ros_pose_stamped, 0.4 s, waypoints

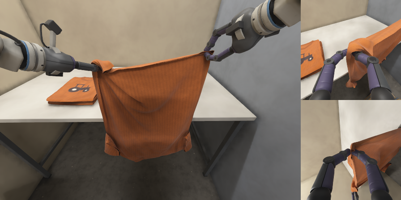R 520 -216 1125, 80 20 -56, -57 0 -82, 0, tips 0 -7 147, 0 8 148. L 518 164 1077, 78 -45 -43, -50 -87 0, 0, tips 0 7 147, 0 -10 148. Base. Head -3 35. Camera 131 -4 1212, 81 -4 -58, -5 -100 0
right_pose: {position: {x: 0.5200, y: -0.2163, z: 1.1250}, orientation: {x: -0.658, y: 0.590, z: -0.262, w: 0.388}}
right_gripper: {position: 0.0000}
right_thumb: {thumb_x: 0.0000, thumb_y: -0.0065, thumb_z: 0.1466}
right_index: {index_x: 0.0000, index_y: 0.0076, index_z: 0.1476}
left_pose: {position: {x: 0.5184, y: 0.1641, z: 1.0766}, orientation: {x: 0.817, y: -0.218, z: 0.515, w: 0.137}}
left_gripper: {position: 0.0000}
left_thumb: {thumb_x: 0.0000, thumb_y: 0.0069, thumb_z: 0.1470}
left_index: {index_x: 0.0000, index_y: -0.0096, index_z: 0.1479}
base: {forward: 0.0000, left: 0.0000, turn_left: 0.000}
head: {pan: -0.052, tilt: 0.619}

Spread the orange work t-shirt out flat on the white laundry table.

right_pose: {position: {x: 0.5516, y: -0.2433, z: 1.1025}, orientation: {x: -0.657, y: 0.590, z: -0.263, w: 0.389}}
right_thumb: {thumb_x: 0.0000, thumb_y: 0.0293, thumb_z: 0.1203}
right_index: {index_x: 0.0000, index_y: -0.0414, index_z: 0.1052}
left_pose: {position: {x: 0.5444, y: 0.1365, z: 1.0555}, orientation: {x: 0.817, y: -0.218, z: 0.516, w: 0.138}}
left_thumb: {thumb_x: 0.0000, thumb_y: -0.0295, thumb_z: 0.1212}
left_index: {index_x: 0.0000, index_y: 0.0404, index_z: 0.1060}
base: {forward: -0.0003, left: 0.0000, turn_left: 0.000}
head: {pan: -0.053, tilt: 0.618}
